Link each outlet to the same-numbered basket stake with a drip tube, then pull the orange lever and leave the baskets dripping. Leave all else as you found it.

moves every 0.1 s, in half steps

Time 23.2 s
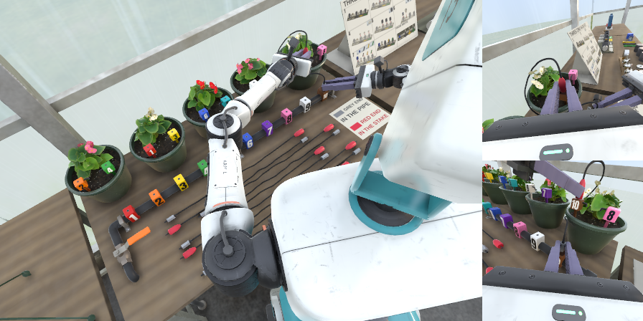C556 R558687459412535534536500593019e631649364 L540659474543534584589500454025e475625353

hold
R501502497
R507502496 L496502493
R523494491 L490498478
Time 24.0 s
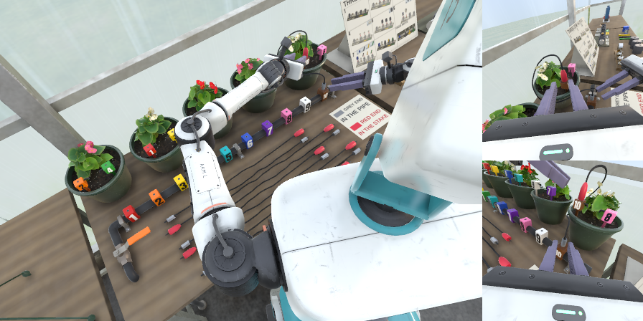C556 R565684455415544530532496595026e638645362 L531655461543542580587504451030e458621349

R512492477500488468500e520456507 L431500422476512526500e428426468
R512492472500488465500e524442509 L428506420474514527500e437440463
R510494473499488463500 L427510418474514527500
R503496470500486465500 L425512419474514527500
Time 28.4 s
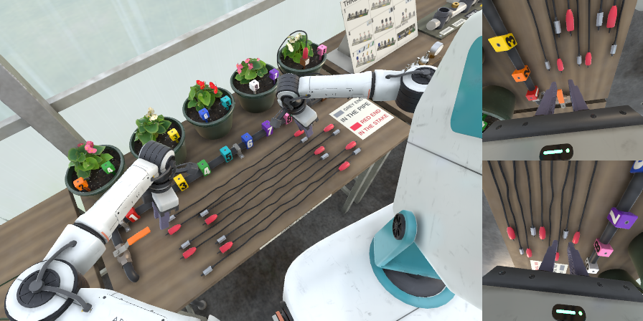C556 R536689404528594520442500581026e588615369 L421680319472594481558500418030e420601261

R490502506 L498568501500498500500
R491502505500498500500 L498552501
hold
hold
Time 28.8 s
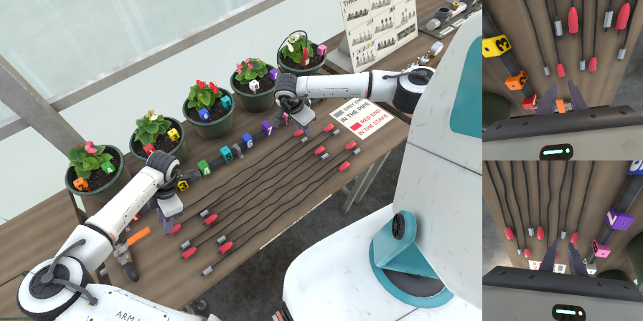C556 R534689405528594520441500581026e586615369 L421689319472594480558500419030e420605263

hold
hold
hold
hold
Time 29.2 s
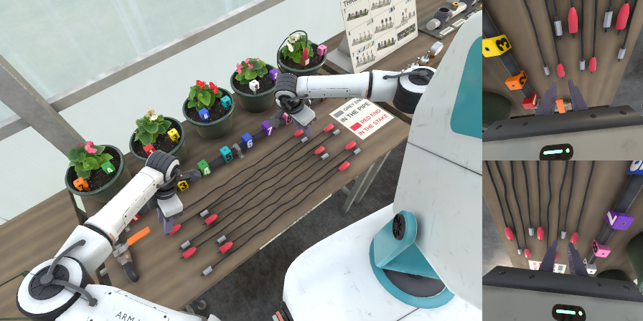C556 R534689405528594520441500581026e586615369 L421689319472594480558500419030e420605263

R502528499500502500492 L505528504
R502554499 L508554509
R500562500 L505560509497500499500
R498550501 L502550503
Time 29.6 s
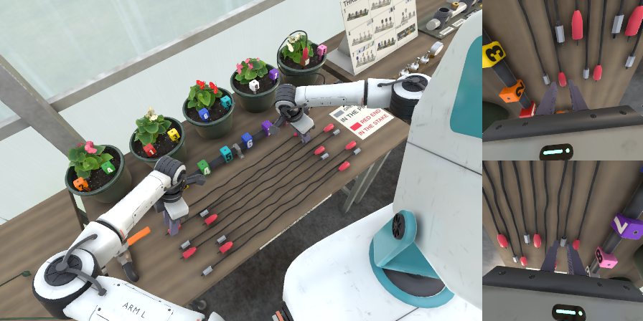C556 R534698405528594520442500581022e585620369 L422698321472594479559499419030e421608267

R498530504501500502500 L502532499
R494512506 L502514499
R496508505 L500510500
R498512501 L500512500
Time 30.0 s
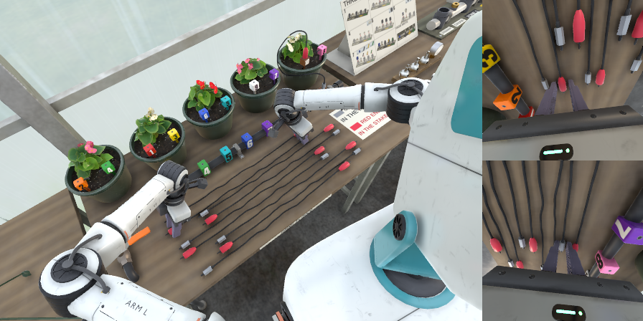C556 R534703406528594520442500581018e584622368 L422703320472594479558499419030e421611268

R500510500 L500508500
hold
hold
R500504500500500500482 L500504500500500500470
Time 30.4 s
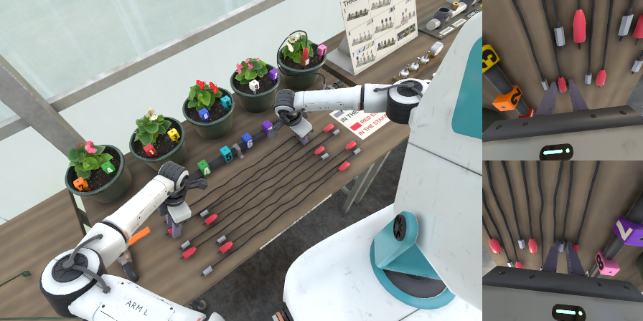C556 R534703406528594520442500581018e584623368 L422703320472594479559500419030e421611268

hold
hold
hold
hold
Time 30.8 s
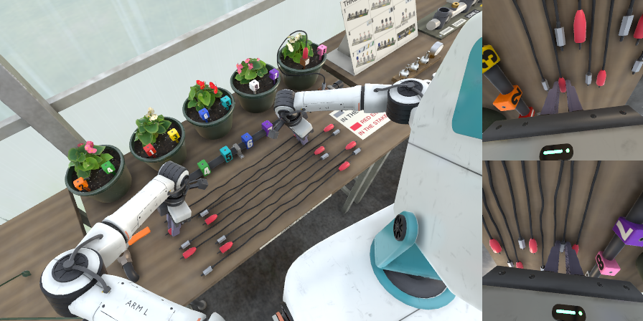C556 R534703405528594520442500581013e584623368 L422704321472594480559500419017e421611268

hold
hold
hold
R496486500498502508500 L499480503506496494500
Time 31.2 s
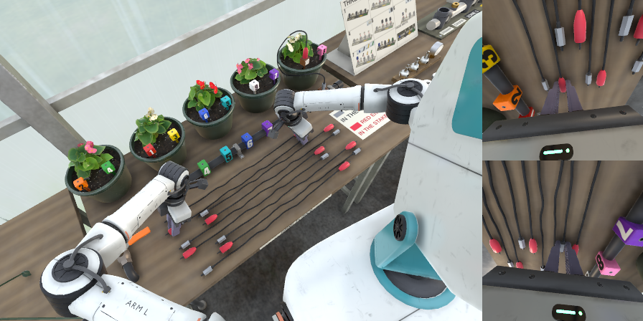C556 R534703405528594520442500581013e584623368 L422704321472594480559500419017e421611268

R492466498494506517500 L501452509515492489500
R487442494492510526500 L502424520522490487500e488466447
R483432494490510531500 L503412529528488484500
R479430496489510532500 L503408540529486483500
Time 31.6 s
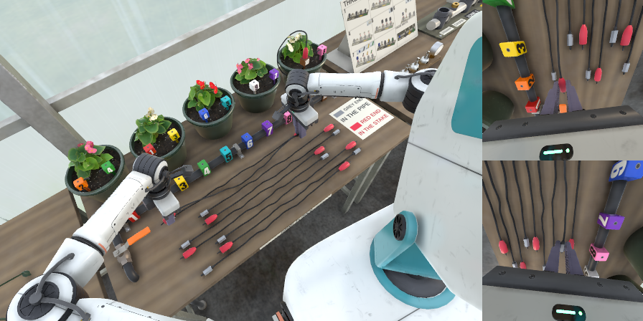C556 R530691405508599513448493585013e593618370 L422686326484599496566507425017e418606258

R475430496487510533500 L505410548528486481500
R470430497487510533500 L507414556528488481500
R468430498489510532500 L509418564531488482500
R464432498490510534500 L511422570531486482500
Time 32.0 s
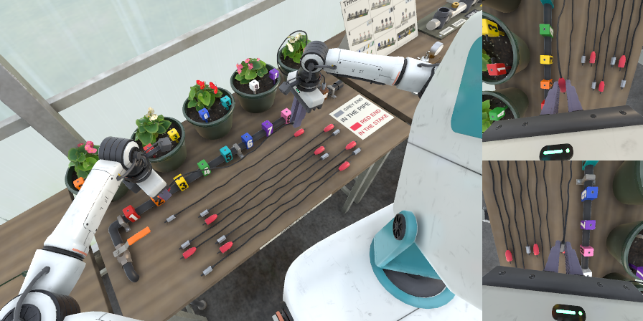C556 R524675404484599504457489590013e602614370 L424668339498598518574513434017e418603252

R459434496490510534500 L514424575531486482500
R455436494489510532500 L517430580531486482500
R449438495489510532500 L517436585531486482500e506488518
R442444497490510534500 L516440588531486482500
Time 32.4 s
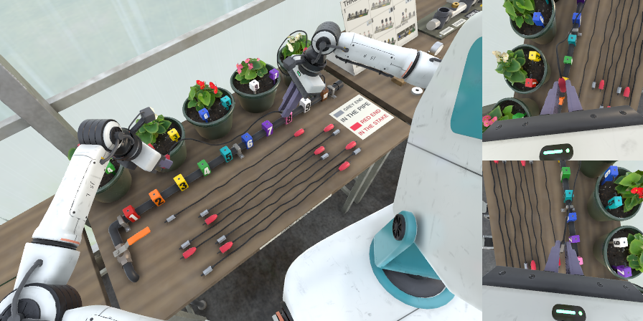C556 R513661403460592499467487594013e605614370 L428652357508591540583516446017e418601255

R435452496488512535500 L518442591531486482500
R428466496488512535500 L522450594531488482500
R424482496490510534500 L524456597531488482500
R424506496490510534500 L525464599531486482500
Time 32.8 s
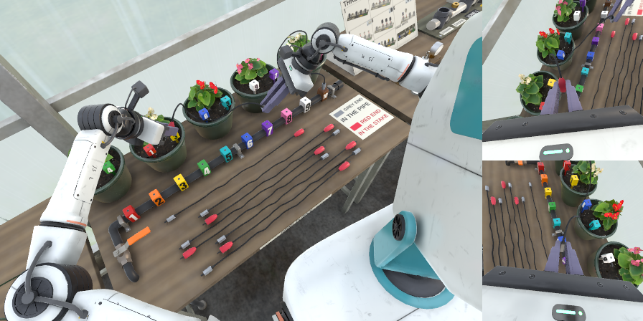C556 R499655402441580496477488597013e604618370 L432642375515580558589515457017e420601262

R431526496490510534500 L528470599531486482500
R443542498490510534500 L531480600532486484500
R455552498490510534500 L532492599532486484500
R465558500490510534500 L535510595531486482500e512526537
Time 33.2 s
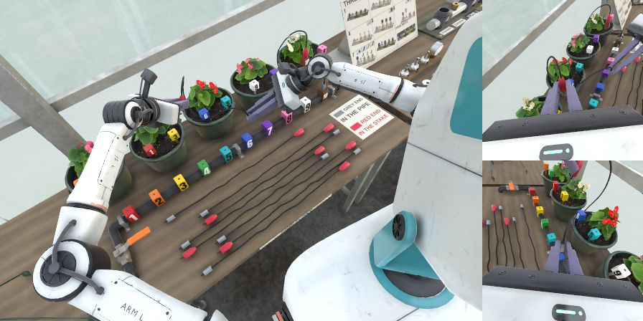C556 R485665401420560495488493599013e604631369 L440638400518560578595509471017e423605271

R474560499490510534500 L537526587531486482500e513528539
R481560499490510534500 L537546567530486485500
R487556501490510531500 L533560545529486486500
R494544501493508523500 L527556523522490487500
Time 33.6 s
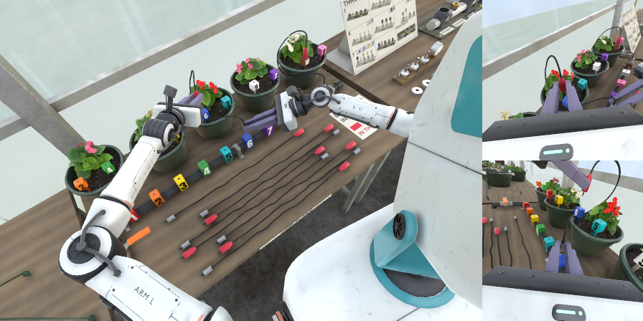C556 R481677402408539498497499600013e607649363 L447648413515540590598503483017e425611278

R498532501496506516500 L521542508515496489500
R498518501498504508500 L512522500509498495500
L503508498503498498500e497516495
hold
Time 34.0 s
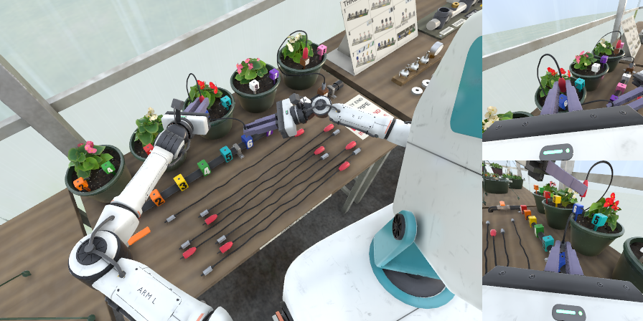C556 R481681402406534499499500600013e607655360 L449652413515534593599500484017e425617278

hold
hold
hold
R502506503 L492506498
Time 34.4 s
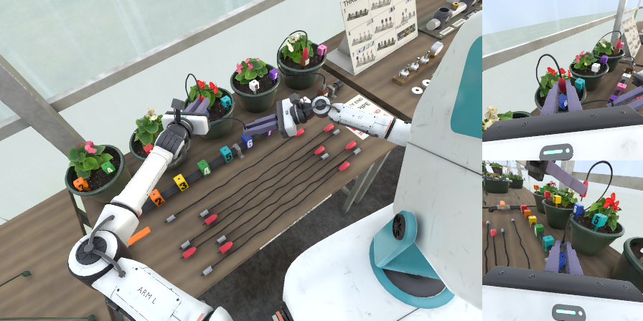C556 R481681402406534499499500600013e607655360 L449652413515534593599500484017e425617278

R502512508500498500500 L484512496
R501516506 L485514495
R499516503 L495514499
R498514501 L501512502
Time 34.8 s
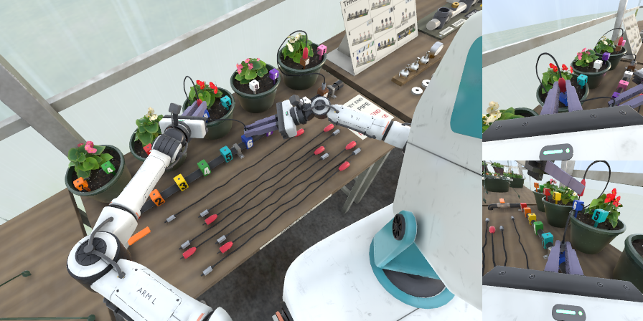C556 R481684403406534498498500600013e605656360 L447655412515534593599500484017e425617277

R497512499 L502510503
R500514500 L500514500
R502520499 L499518498
R502520499
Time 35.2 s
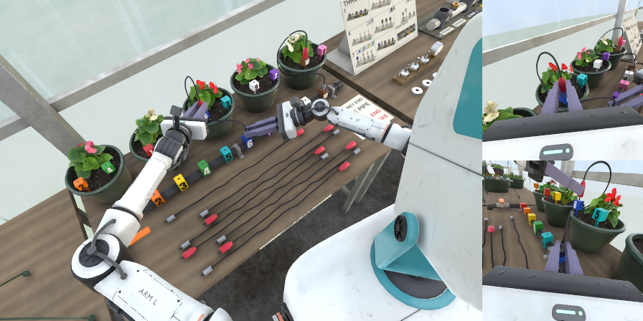C556 R481685403405532499498500600013e604657359 L447656413515533593599500484017e425619277

L499516498
hold
hold
R503540501 L499540498
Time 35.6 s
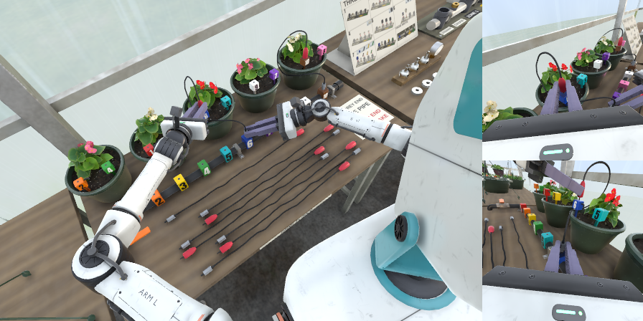C556 R481685403405532499498500600013e604658359 L447656413515533593599500484017e425620277

R504562500 L500562496
R506572499 L499570494
R506584499 L499582494
R506586499 L498576497
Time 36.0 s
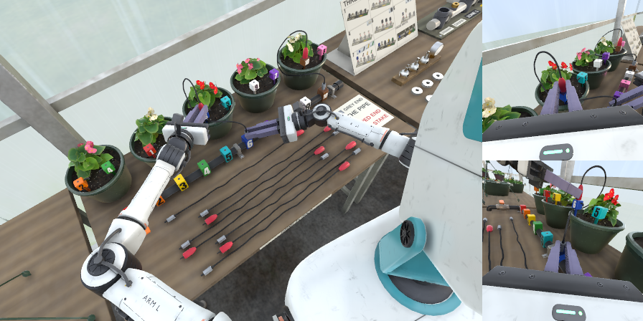C556 R481687403404527499499498600013e602661356 L447659412515528595599501484017e425627276

R506576499 L498574497
R503554498 L498554501
R502532499 L499534503
R499514498 L499516503e500456507
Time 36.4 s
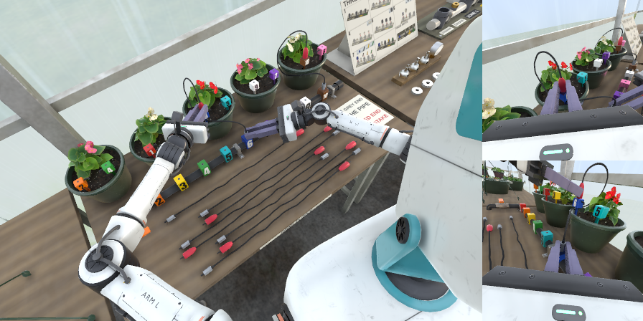C556 R481687403405531499499499600013e603660357 L447659412515531594599500484017e425625277

R499500498 L501502502489500502500
R499496498 L500500500
L500498500
hold
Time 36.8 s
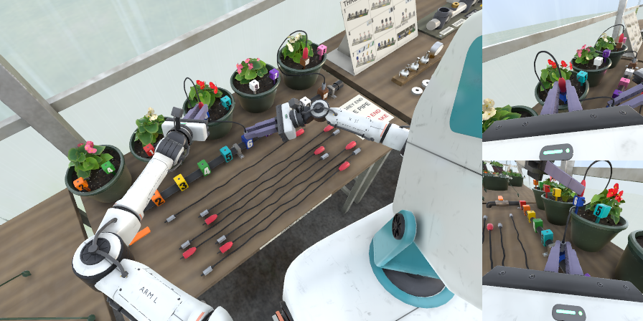C556 R481687403406534499498500600013e604658359 L447659413515535593599500484017e425620278

hold
hold
hold
hold
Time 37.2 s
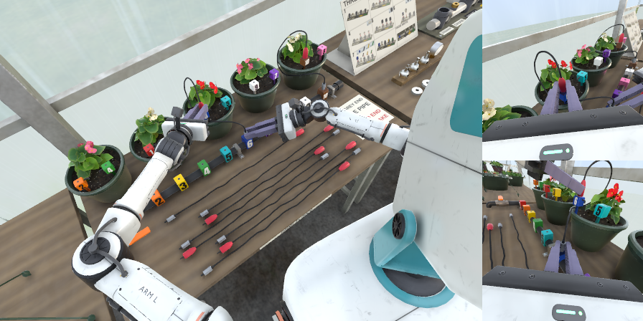C556 R481687403406534499498500600013e604657359 L447659413515535593599500484017e425619278

L500496500
hold
hold
R500498500500500500500
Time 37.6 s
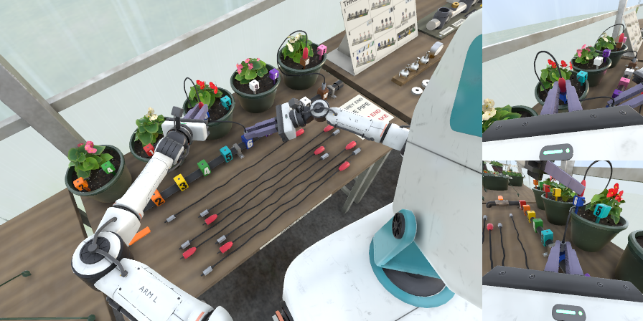C556 R481687403406534499498500600013e604657359 L447659413515535593599500484017e425619278

hold
hold
hold
R502498499500500500513 L500496500502500499513
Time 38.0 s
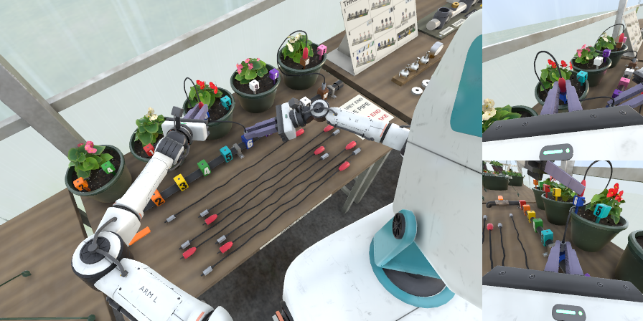C556 R481687403406535499498500600013e604657359 L447659413515535593599500484017e425619278

hold
hold
R502504499
R507504500 L498506492498500501500
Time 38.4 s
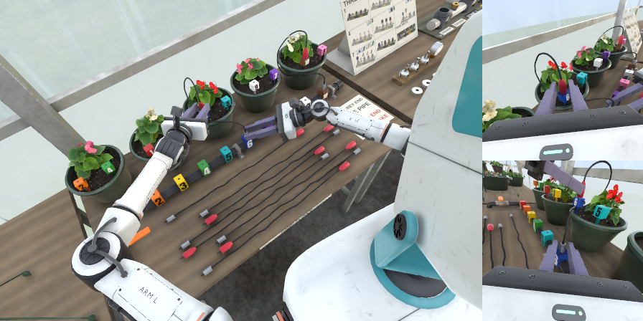C556 R481686403406534499498500600026e604657359 L447658413515534593599500484030e425619278

R523496500 L495498475
R540488502501498497500 L496490461497502502500
R544486500504496491500 L497488455490504506500
R544484500506494483500 L498490453483508510500
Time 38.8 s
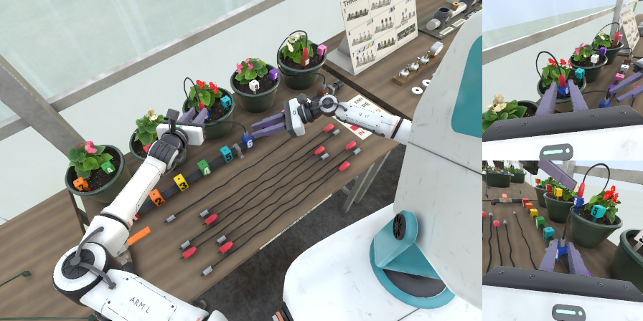C556 R488684403407537498497499600026e611655360 L446656406515538591599502483030e422615272

R548486502508490474500 L500496444476510514500
R552488502511488468500 L500502437471512517500e497446474
R557490502512488465500 L507510433469514518500
R559492502510490466500 L507512433469516518500
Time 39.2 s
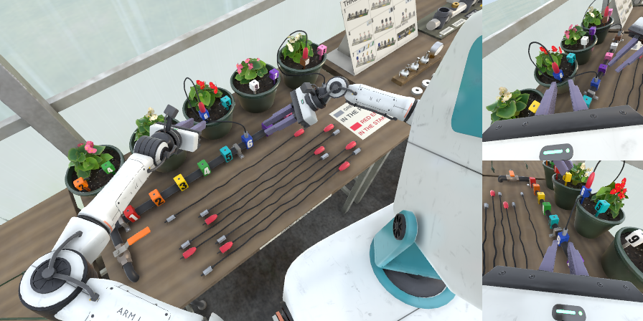C556 R499681404418557495489492599026e616643364 L446656392517557580596509473030e421603266

R559494505510490466500 L508516435469514518500
R560494507510490466500 L507518436469514518500
R560494504511490468500 L505522437469514518500
R561496506511488468500 L507524436469514518500
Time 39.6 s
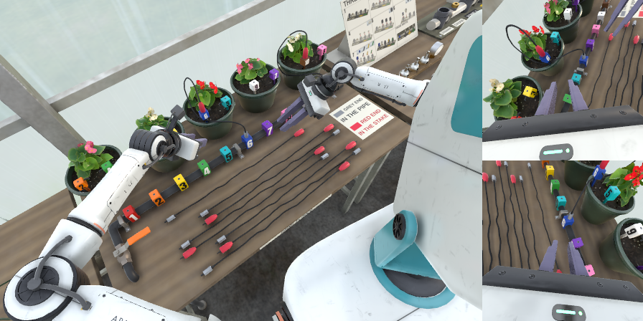C556 R515680405438578496478488597026e619633367 L448661376515578561590515459030e421599263

R562496508510488466500 L507524436469514518500
R561496509510490466500 L508524438469512518500
R562500508510490466500 L508526438469512518500e512474512
R562500508510490466500 L506528439469514518500e513476514
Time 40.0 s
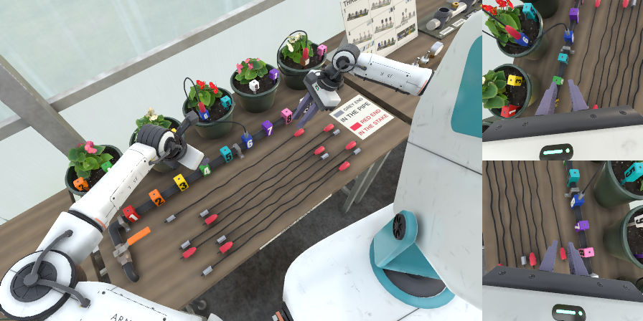C556 R528679406460592498467487593026e619626368 L449666362508591540583516446030e422594263

R562500508512490465500 L506530439469514518500e512482516
R562502508512488465500 L506530439469514518500e512484521
R562504508511488468500 L505530441471514517500e514484524
R563506509511490468500 L505534441469512518500e516488528
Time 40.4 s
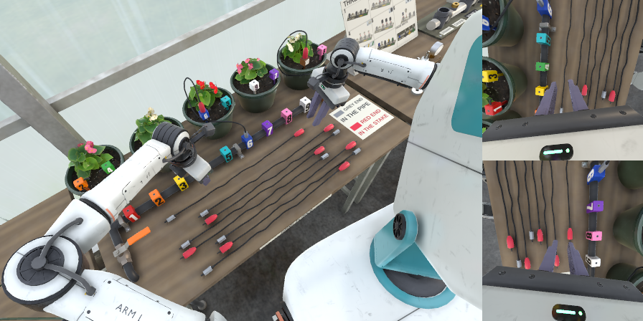C556 R542680408484599505456489589026e619620368 L450673349498598518574514434030e425591267

R565510508510490466500 L506534443470512520500e516494532
R563512509510490466500 L504534444470514520500e518494536
R559518510510490466500 L504536447471514517500e520496539
R556522509511490468500 L503538450471512517500e524496541
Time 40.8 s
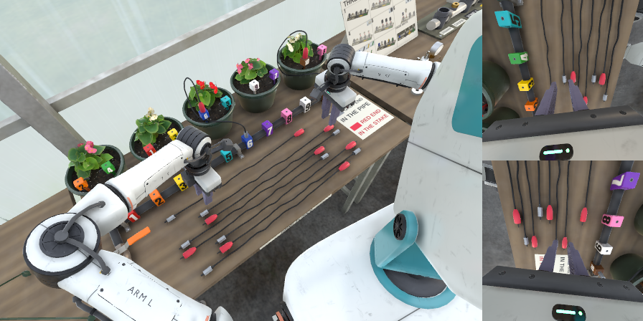C556 R555682410505599511448493585026e618618369 L451680338486599499566509426030e429589275

R551526507511490468500 L502540455471512517500e524506546
R543526507509492472500 L501536462474512515500e522510542
R527524507506494478500 L500528472481508511500
R516518504505496485500 L499520482488506507500
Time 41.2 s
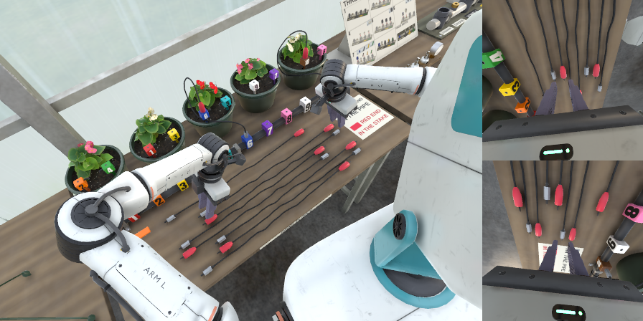C556 R564688412526595519442499581026e616619369 L451688329473595481559501419030e434591284

R507510500
L501502497498500501500
L500500500
hold
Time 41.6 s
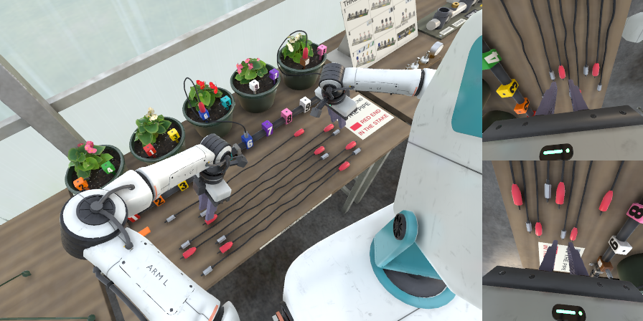C556 R565689412527594520441499581026e615619369 L451689329472594480559500419030e435591285

hold
hold
hold
hold
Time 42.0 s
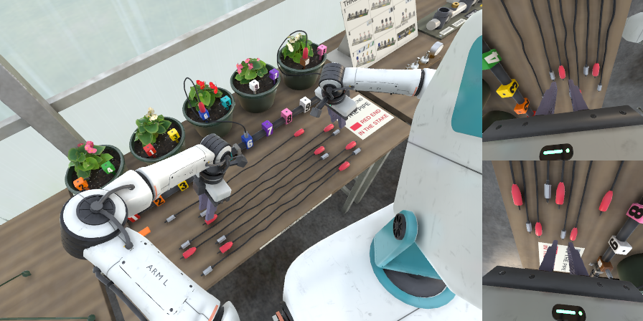C556 R565689412527594520441499581026e615619369 L451689329472594480559500419030e435591285

L500502500
hold
L500502500
hold
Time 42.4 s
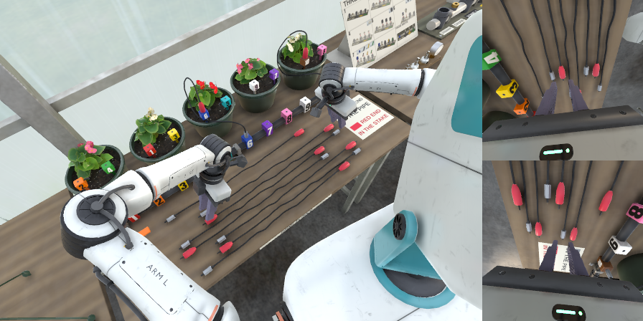C556 R565689412527594520441499581026e615619369 L451689329472594480559500419030e435591285

hold
R502528496499500498500 L502526499498500501493e494528506
R503554494 L501552497e491550512
R502562496 L499560498e495542512
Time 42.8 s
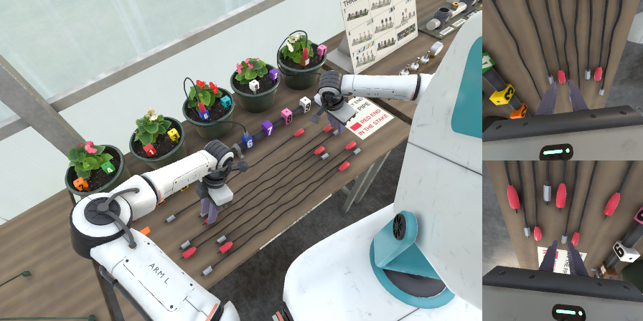C556 R565696411528594520441501581026e615622369 L451696328472594479559499419023e434597286

R502550499 L500550500e499528510
R502530496 L499530503e503514510
R501512497 L499514505e503504505
R503510498 L498510504
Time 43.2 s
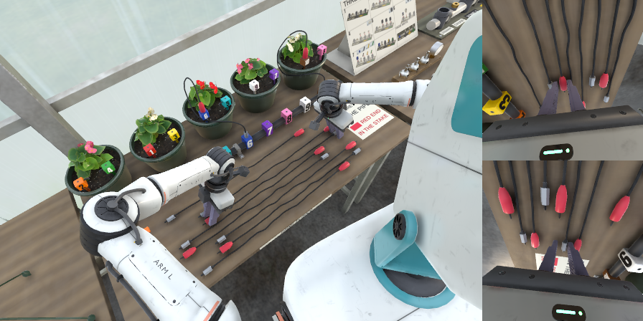C556 R565702410528594520441500581026e615625369 L451702329472594479559500419023e434601289

R502514499 L498512501
R500510500 L500510500
L500506500
hold
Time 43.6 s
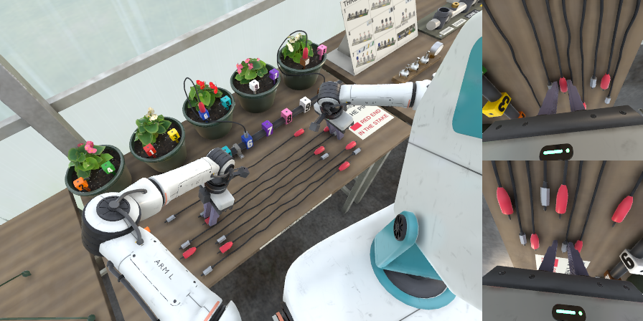C556 R566703410528594520441500581026e615625369 L451703329472594479559500419023e434602289

R500504500500500500474 L500504500500500500477
hold
hold
hold
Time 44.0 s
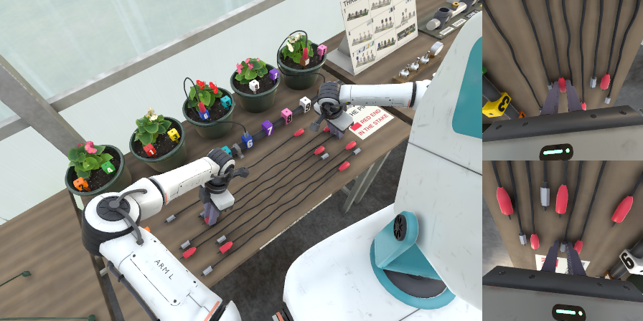C556 R566703410528594520441500581014e615625369 L451703329472594479559500419017e434602289

hold
hold
hold
hold
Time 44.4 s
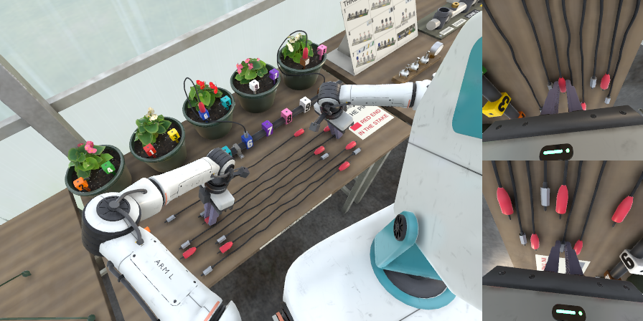C556 R566703410528594520441500581013e615625369 L451703329472594479559500419017e434602289

R497488502500504507500 L498480508507498496500
R494472501498508517500 L497452518514494492500
R490452503498512524500 L498426532521490488500
R489442504497516530500 L502414543524488486500
